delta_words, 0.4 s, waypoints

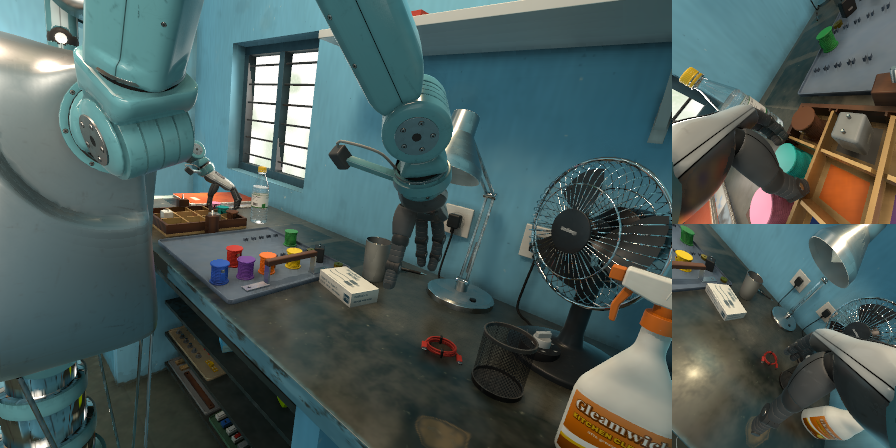R 128 171 452, 0 100 0, 60 0 80, 96, tips 15 -12 123, 21 106 124, 4 106 125. L -375 322 1240, 3 100 4, -97 4 -25, 66, tips 15 -3 124, 21 -84 125, 4 -84 125. Base. Camera 376, 3 25 97, 99 -13 0

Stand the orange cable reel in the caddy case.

R right 0 L right 4 up 24 near 8 tipaway 0 close 4t500495501i500500500m500500500 B500500500
